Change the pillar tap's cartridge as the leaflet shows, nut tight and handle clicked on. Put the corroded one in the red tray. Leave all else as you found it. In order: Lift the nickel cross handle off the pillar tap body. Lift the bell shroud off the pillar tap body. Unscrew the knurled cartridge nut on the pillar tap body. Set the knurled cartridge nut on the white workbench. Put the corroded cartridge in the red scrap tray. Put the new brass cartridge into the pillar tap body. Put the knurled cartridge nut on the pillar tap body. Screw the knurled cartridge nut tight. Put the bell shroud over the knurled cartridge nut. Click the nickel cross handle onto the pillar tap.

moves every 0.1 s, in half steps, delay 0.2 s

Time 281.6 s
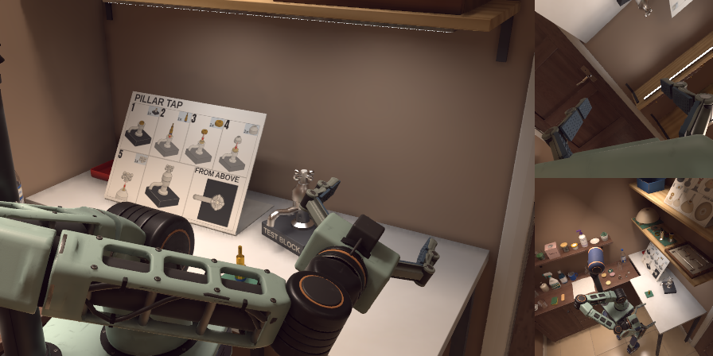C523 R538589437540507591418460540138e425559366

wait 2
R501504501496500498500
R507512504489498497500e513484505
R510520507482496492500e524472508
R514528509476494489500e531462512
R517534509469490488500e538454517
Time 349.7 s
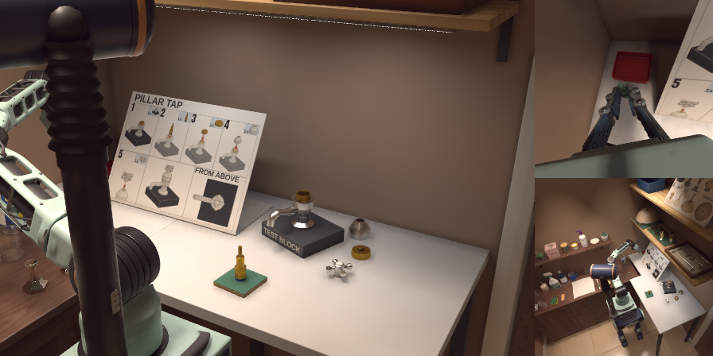C523 R377642640509580559599499486016e370593508

R520514562
R519508545
R511504522
hold
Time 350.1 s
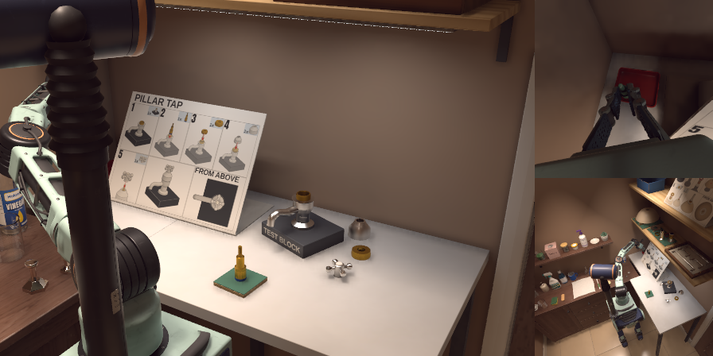C523 R381646656507579560599500488016e383599526

hold
hold
hold
R502498501
R502508501e496512500
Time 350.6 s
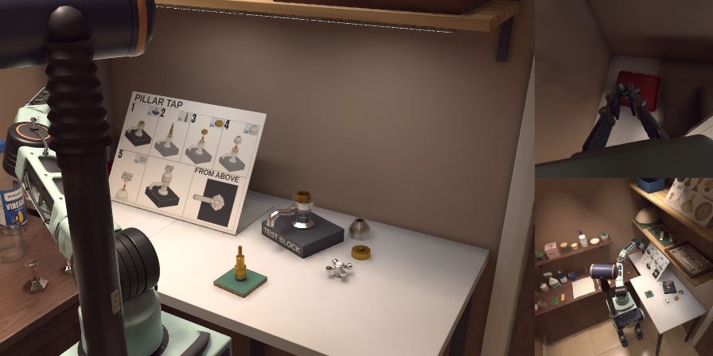C523 R382646658507579561599500489016e385600528

R502524501
R500536500
R498536499
R500530500
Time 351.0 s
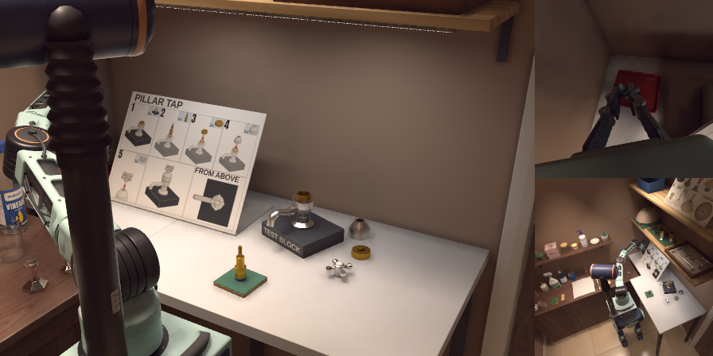C523 R382650658507579561599500489016e384602528

R500522500
R500512500
hold
R500502500
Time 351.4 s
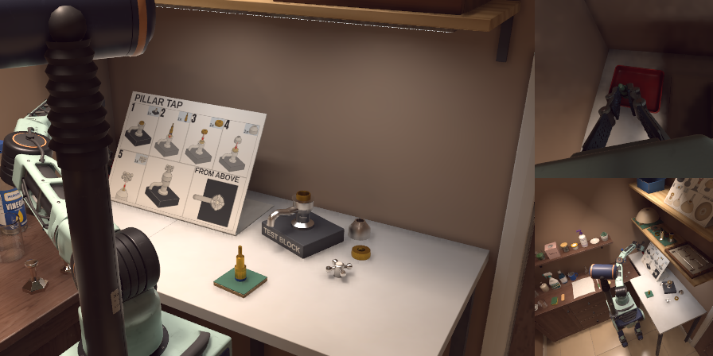C523 R382656658507579561599500489016e383605528

hold
hold
R500502500500500500524
hold
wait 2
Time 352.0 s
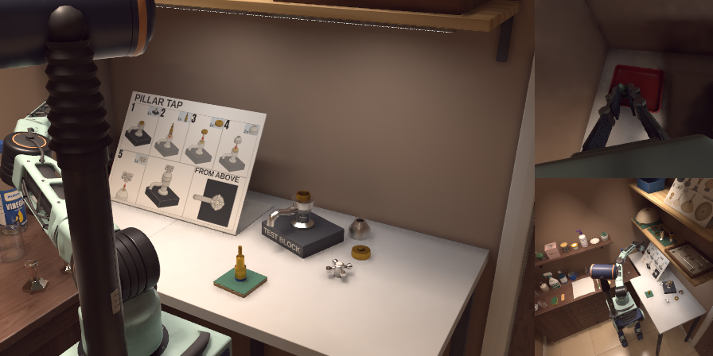C523 R382656658507579561599500488019e383605528

hold
hold
R497492489
R492478470
